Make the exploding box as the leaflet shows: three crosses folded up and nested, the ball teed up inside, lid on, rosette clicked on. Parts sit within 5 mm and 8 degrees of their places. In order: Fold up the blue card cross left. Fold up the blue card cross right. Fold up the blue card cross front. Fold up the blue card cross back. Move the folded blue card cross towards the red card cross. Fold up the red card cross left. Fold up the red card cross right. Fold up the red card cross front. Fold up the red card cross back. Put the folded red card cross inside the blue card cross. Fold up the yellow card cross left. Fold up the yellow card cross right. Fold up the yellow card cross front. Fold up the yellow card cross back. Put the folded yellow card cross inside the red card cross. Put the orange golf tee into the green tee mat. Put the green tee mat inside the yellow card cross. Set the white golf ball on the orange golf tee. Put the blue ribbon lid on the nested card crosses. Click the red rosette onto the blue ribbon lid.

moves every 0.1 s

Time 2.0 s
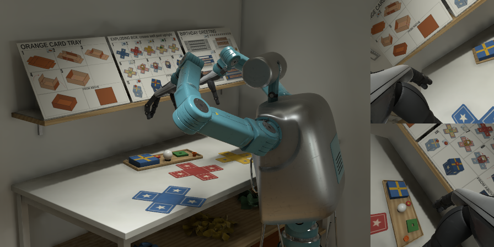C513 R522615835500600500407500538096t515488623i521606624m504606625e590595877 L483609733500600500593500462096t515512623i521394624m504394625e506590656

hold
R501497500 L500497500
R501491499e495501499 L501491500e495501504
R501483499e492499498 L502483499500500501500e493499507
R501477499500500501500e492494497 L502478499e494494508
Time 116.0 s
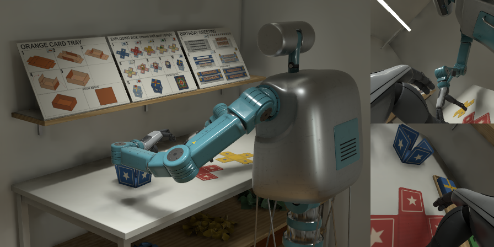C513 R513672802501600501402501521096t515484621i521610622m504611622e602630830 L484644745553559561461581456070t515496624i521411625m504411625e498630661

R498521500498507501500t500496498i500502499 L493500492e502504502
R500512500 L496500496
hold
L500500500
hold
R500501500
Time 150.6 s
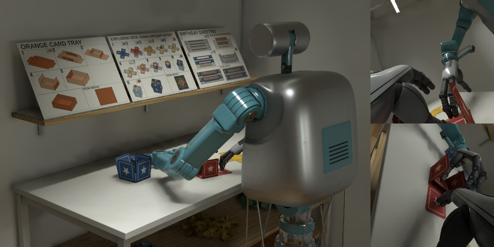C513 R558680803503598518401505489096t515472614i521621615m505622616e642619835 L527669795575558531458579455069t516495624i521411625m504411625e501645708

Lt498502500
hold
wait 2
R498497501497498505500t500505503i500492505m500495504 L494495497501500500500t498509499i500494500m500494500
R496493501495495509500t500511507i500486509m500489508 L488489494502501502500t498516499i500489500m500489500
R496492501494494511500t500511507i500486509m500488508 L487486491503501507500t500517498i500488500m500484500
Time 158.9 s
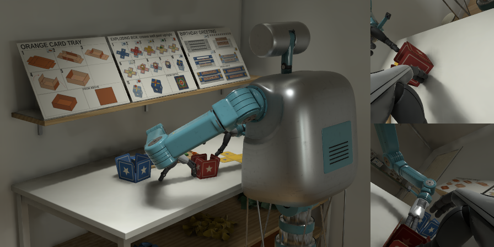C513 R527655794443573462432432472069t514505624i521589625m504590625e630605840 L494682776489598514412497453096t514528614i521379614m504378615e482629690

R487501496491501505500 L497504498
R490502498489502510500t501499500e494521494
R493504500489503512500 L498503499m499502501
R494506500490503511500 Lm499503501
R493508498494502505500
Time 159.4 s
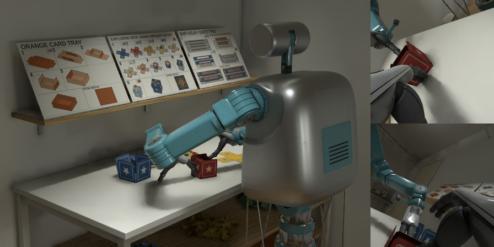C513 R522656793432555452443419488070t515504624i521589625m504590625e626616837 L493683775489598514412497453096t514528614i521378614m504376615e482629690

R489509495498500499500 L498503499
R487511493 Lm500504502
R486513493 L497503498i500502501m500505502
R487515493 L497503498
R488516493t500499501 L496503497
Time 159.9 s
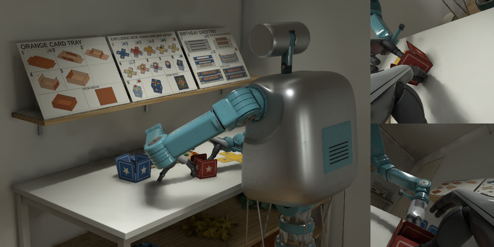C513 R515663789432555451442419489070t515504624i521589625m504590625e619621834 L493683775489598514412496453096t514527614i521378614m503376615e481629690

R490517495 L494502496m501506502
R492516496 L493501496i500503501
R495510498 L495501497
L497501498
R500502500t499499499 Li500500501
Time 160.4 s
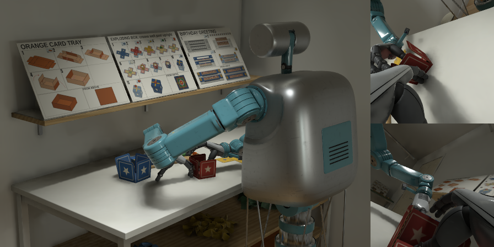C513 R512668788432555451443419489069t516505625i521589625m504590625e614625831 L491682774488598514412496453096t514528614i521380614m504380616e481629689

hold
Rt498498499
Rt498497499 Lm501502501
hold
Li500500499m501501501
Rt499496500
hold
Li500499500m501500500
hold
R501500500t499494499i500502500m500502500 Lt501497502i500501501m500503502
R505494502502500499500t499487499i500508500m500507500 L500498499499500500500t501492505i500507505m500508506
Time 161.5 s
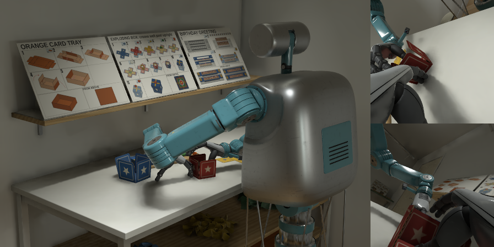C513 R512668787432555451442419489070t515505624i521590625m504590625e615625831 L490682774488598514412496453096t515527614i521379614m504379616e481629689

R510488505504499498500t499481498i500510501m500513500 L499494499499500499500t501488507i500512508m500511508
R514485506509499497500t500481497i500515498m500516499 L498490499499499499500t500490506i500512508m500512508
R517488504513498496500t501486495i500516494m500517496 L498486499499499498500i500513507m500513505
R517492504516498494500t501489494i500514492m500517492 L498482499499499498500t500497502i500514504m500513502
R517497504517499493500t503489493i500517490m500514491 L497480500499499497500t500495502i500513502m500512500
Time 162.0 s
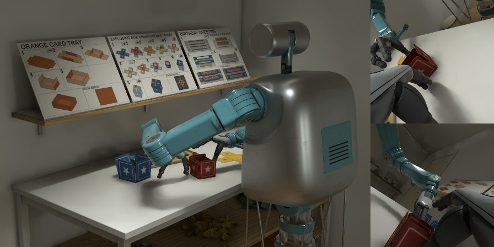C513 R520663790438568461437427473096t515479619i521610622m504613621e624616837 L490676773491599512412498452096t515515622i521397625m504398626e480626689

R517497505516499492500t500493495i500514491 L497478499499500496500t500491503i500509501m500511500
R517495505515500491500t503495496i500506495 L498476499499499496500t500489502i500510500m500512500
R513489505511501491500t498498498 L500475501499499496500i500511500m500512500
R511483506507502492500t499500499 L504477502498499495500t500492500i500510500m500512500
R518483514507504490500 L510482506498499495500t500489500i500510500m500512500
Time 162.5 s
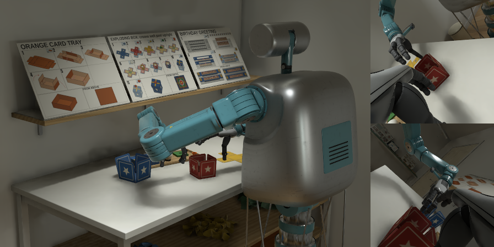C513 R528659794449584480426446459096t516472614i521621614m504622615e631607840 L490663773498600510413503450071t515502625i521415626m504416625e478622690

R528487521508505487500 L516489509498499495500t500489500i500511500m500512500e500496509
R535491526509505486500e525460504 L519494511499499495500t500489500i500511500m500511500
R537494528509505486500 L519498511499499496500t500489500i500506500m500505500
R538496529509505486500 L518500510499499497500t500489500i500506500m500503500
R538496529509505486500 L516500509500499497500t500489500
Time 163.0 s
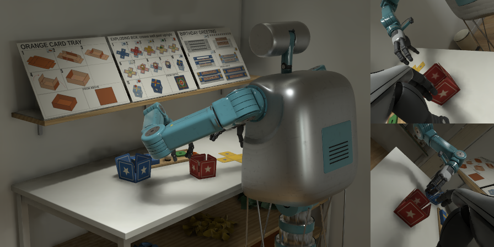C513 R547655808471596499412473461096t515472614i521621614m504622615e645588841 L499660779506600507415508448041t515485625i521428626m504429625e479622696

R537497529509505486500 L515500507500499497500t500498499i500504499m500502499
R535497528508505486500e529493493 L513500506499499498500t501486497i500511497m500506498
R531497524507505488500e526497493 L512500507499500498500t500496500i500500499m500501500
R527498521507504490500 L510500506500500498500t500491499i500504499m500502500
R521499517506503492500 L508500504500499498500t501483496i499508498m500504499
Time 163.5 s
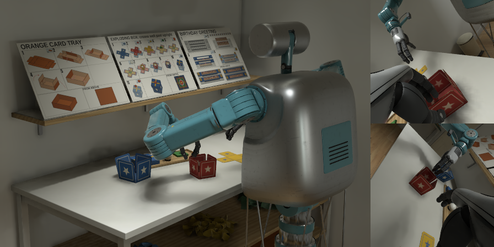C513 R566653822493599515406498467096t515472614i521621614m504622615e659583837 L507660782510599506416512448025t515474624i521435624m504433625e480624699

R516499513504502493500 L507500503t500502501i500496502m500498501
R508499507 Li500493502
R502500503 L501500501
hold
R500500500
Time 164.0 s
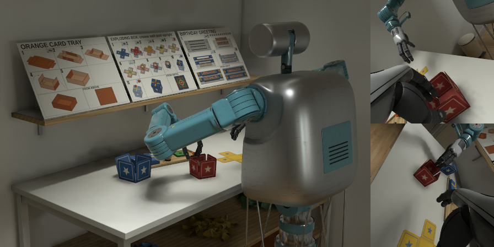C513 R571653826499598518405505468096t515472614i521621614m504622615e661583836 L509660783511599506416512447029t515475625i521431626m504431626e481625700

L500501500t500495500i500504500m500503500
L500503500t500493500i500506500m500506500
L500505501501501500500i500506500
L500510501t500495500i500506500m500506500
L501514501t500495500i500506500m500506500
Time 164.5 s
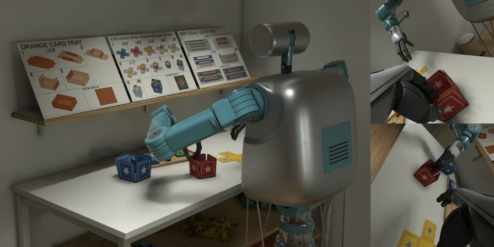C513 R571653826499598518405505468096t515472614i521621614m504622615e661583836 L509662783511599507416513448016t515468625i521438626m504437626e481626700

L501513500t500495500i500506500m500506500
L501508500t500495500i500506500m500506500
Lt500495500i500506500m500506500
Lt500495500i500507500m500506500
Lt499495499m500505499
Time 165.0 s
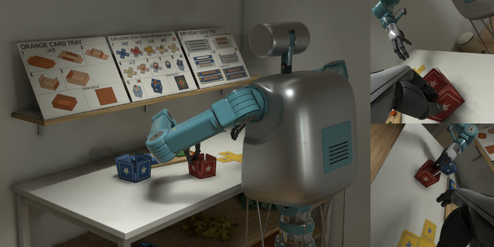C513 R571653826499598518405505468096t515472614i521621614m504622615e661583836 L509666783511599507416513448000t516461625i521447626m504447626e482627700

Lt500496499i500503499m500501499
Lt500491496i500505497m500502498
L500498500500499500500t501487495i499508496m500503498
L500490500500493499500m500504498
L500480500500487499500t501488496i499509497
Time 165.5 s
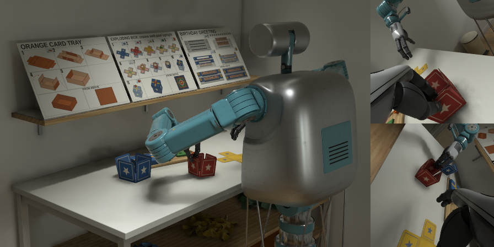C513 R571653826499598518405505468096t515472614i521621614m504622615e661583836 L509663784511599507420513442000t515460624i521448625m504447625e482627699

L500475499501484500500
L500472499501482500500m500504498
L500471500501482500500
L500472500501482500500
L500472500500481499500e493487491
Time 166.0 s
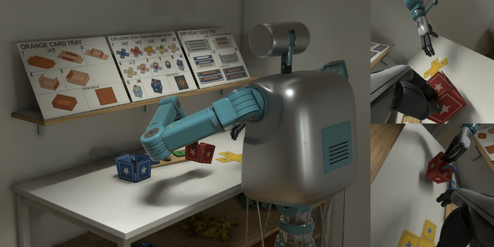C513 R571653826499598518405505468096t515472614i521621614m504622615e661583836 L509648783508599512443514419000t515460624i521448626m504447625e478623692

L500472499500481499500
L498474498501482500500
L496477497501482500500
L491482495501481500500
L487486493501481499500
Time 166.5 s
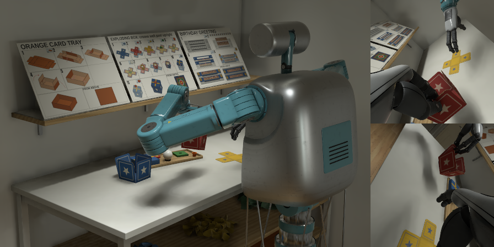C513 R571653826499598518405505468096t515472614i521621614m504622615e661583836 L506636782503599516475516405000t515460624i521448626m504447625e475617688

L483490490501482499500
L480495488500482500500
L478499487500482500500
L476500487500482500500
L476500486500481500500
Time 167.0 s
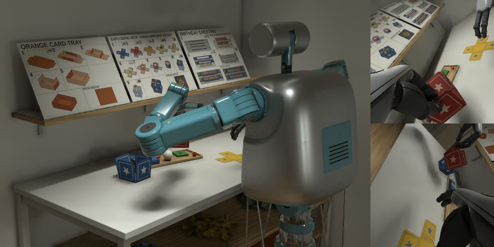C513 R571653826499598518405505468096t515472614i521621614m504622615e661583836 L494634775498599516509517402000t515460624i521448626m504447625e474615680

L476500487501481500500
L476500487501482500500
L476500487500482500500
L477500487500481500500
L476500487500481501500
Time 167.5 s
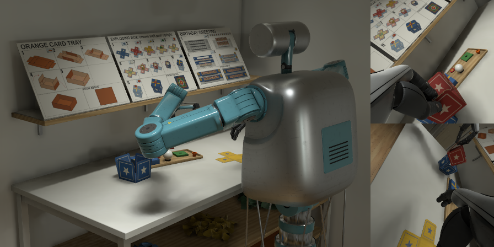C513 R571653826499598518405505468096t515472614i521621614m504622615e661583836 L481634768493598516542518411000t515460624i521448626m504447625e475614673

L476500487501482501500
L476500487501482500500
L476501486500481500500
L476501487500481500500
L477502488500482500500
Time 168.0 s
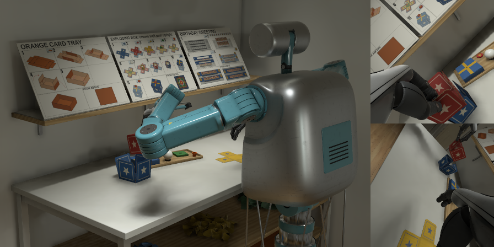C513 R571653826499598518405505468096t515472614i521621614m504622615e661583836 L467634761488598514570518431000t515460624i521448626m504447625e475614669

L479504489500482500500
L485508492501484501500
L492510495501488501500
L497507498500493500500e500501503
hold
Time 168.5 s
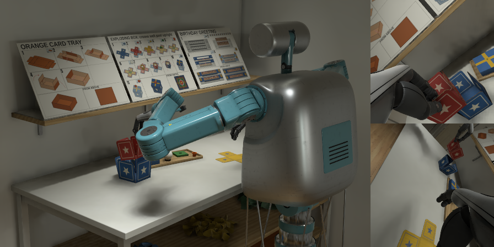C513 R571653826499598518405505468096t515472614i521621614m504622615e661583836 L461637758485598512583519448000t515460624i521448626m504447625e476616670

hold
hold
L499500509
L498500519499500500500
L498500526
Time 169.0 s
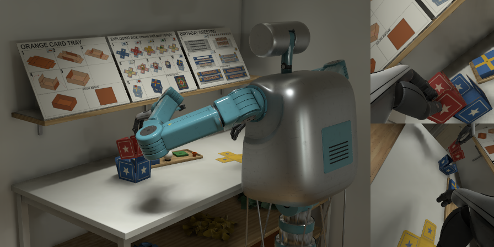C513 R571653826499598518405505468096t515472614i521621614m504622615e661583836 L461637763485598511583519448000t515460624i521448626m504447625e475616675

L498500526
L498500521500500501500
L498500515
L499499509
hold
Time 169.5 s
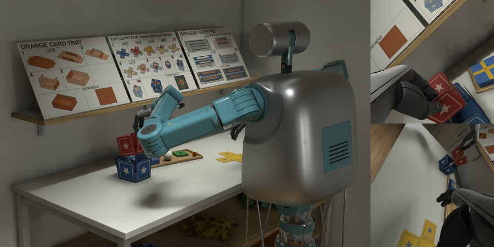C513 R571653826499598518405505468096t515472614i521621614m504622615e661583836 L460637772484598510583519448000t515460624i521448626m504447625e475618686

hold
hold
L500506499502504502500
L499512499504507503500
L499520499503505502500
L499525500502502501500
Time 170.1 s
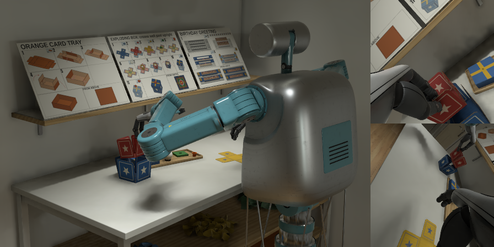C513 R571653826499598518405505468096t515472614i521621614m504622615e661583836 L460642772482597515579523444000t515460624i521448626m504447625e476620681

L500529501
L500529500500500499500
L498526501498500497500e502505500
L496523503497500496500
L496520503496500495500
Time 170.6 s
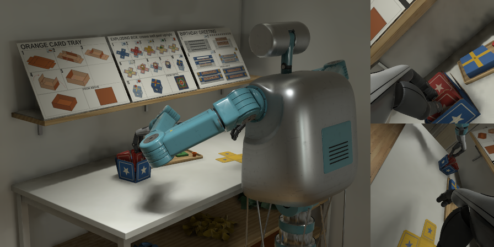C513 R571653826499598518405505468096t515472614i521621614m504622615e661583836 L459657773485598513580520443000t515460624i521448626m504447625e478625679

L497517502496500495500
L497516501496500495500t502488496i499510496
L498520501496500495500
L499524500496500495500
L501527499496500496500
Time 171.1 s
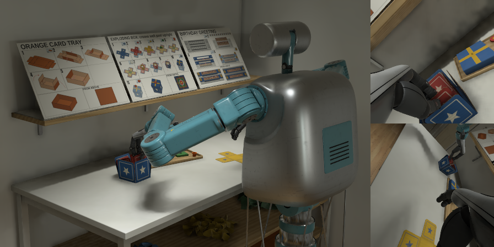C513 R571653826499598518405505468096t515472614i521621614m504622615e661583836 L457659774492599509581512442000t515454622i521444627m503444626e478625683

L503527497
hold
hold
hold
hold
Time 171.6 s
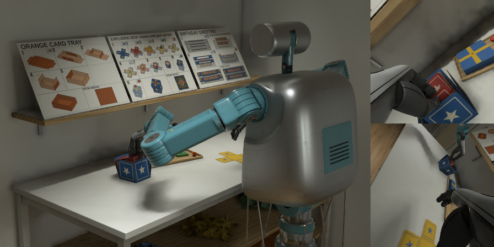C513 R571653826499598518405505468096t515472614i521621614m504622615e661583836 L457660775493599510581512443000t516451621i521442627m503442627e479625683

L500520499493501493500
L497516502490501490500
L497509502491500491500
L499502500494500493500
L500497499
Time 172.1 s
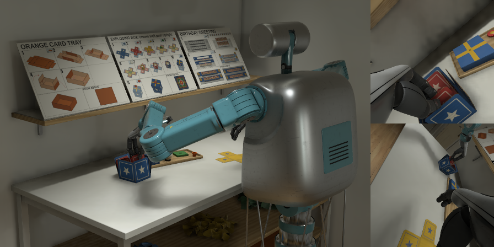C513 R571653826499598518405505468096t515472614i521621614m504622615e661583836 L455659776505600500581496442000t516455623i521445627m503444626e477623689

L500494499t501493497i499512495
L500495500
L500497500i500509497m501505498
hold
hold
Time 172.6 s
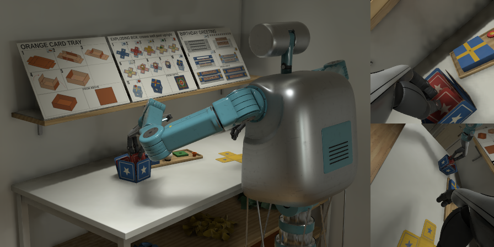C513 R571653826499598518405505468096t515472614i521621614m504622615e662583836 L455658775505600499581495442000t516456623i522445627m504445627e477622689

Lt501490496i499510496
hold
L500501500
L500505500501500503500
L501509500503500506500
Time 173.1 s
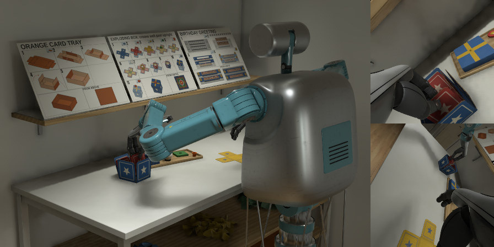C513 R571653826499598518405505468096t515472614i521621614m504622615e661583836 L455659776502600500581499442000t516456623i521445626m504445627e477622689

L503510499504500506500
L505510497504500504500
L506511496503500504500
L506510496503500506500
L505510496504500507500e503504488
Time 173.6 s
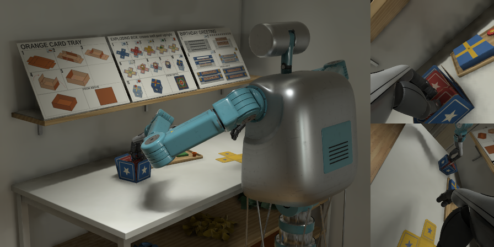C513 R571653826499598518405505468096t515472614i521621614m504622615e661583836 L457664774492599507581511442000t516456623i521445626m504445627e479626683

L506509497505500507500
L504505498
hold
L500501500500500500500
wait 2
Lt501492497i499507498m500503498
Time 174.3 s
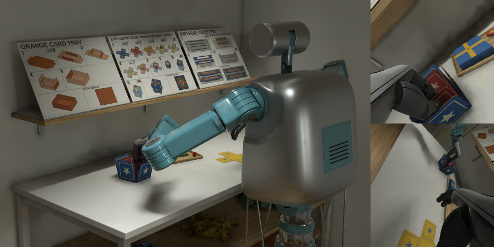C513 R571653826499598518405505468096t515472614i521621614m504622615e661583836 L459666774487598511580517442000t516456623i521445626m504445627e480627680

Lt500497499i500502499m500501499
Lt500501500i500499500m500499500
Lt500502500m500499500
Lt500502500i500499500m500499500
Lt500503500i500498500m500498500
Lt500507500i500493499m500494499
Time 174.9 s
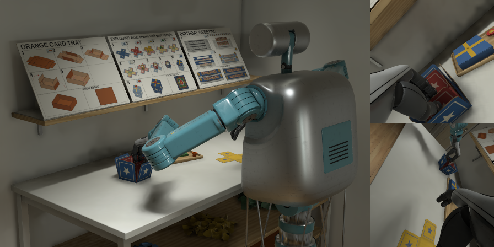C513 R571653826499598518405505468096t515472614i521621614m504622615e661583836 L459666774487599511580517442000t516458623i522443627m504443627e480627680

Lt500509501i500495499m500495499
Lt499506501m500497499
Lt499504501i499500500
L500498500i500501500
L500490500i500501500
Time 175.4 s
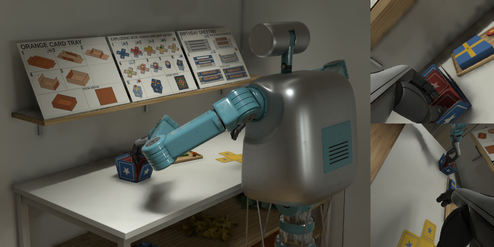C513 R571653826499598518405505468096t515472614i521621614m504622615e661583836 L459666774487599511580517442014t515467624i521438626m504438625e480627680

L499482500m500501500
L500479500
L500482500
L500490500
hold
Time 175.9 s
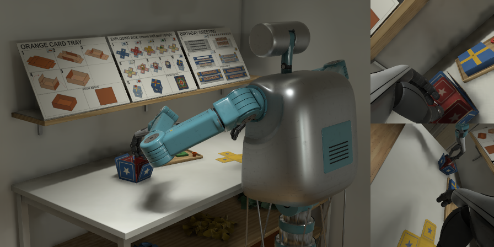C513 R571653826499598518405505468096t515472614i521621614m504622615e661583836 L458657773487599511580517442014t515467624i521439626m504439625e478625681

hold
hold
Le505510501
L500500501e512521504
Le516526505
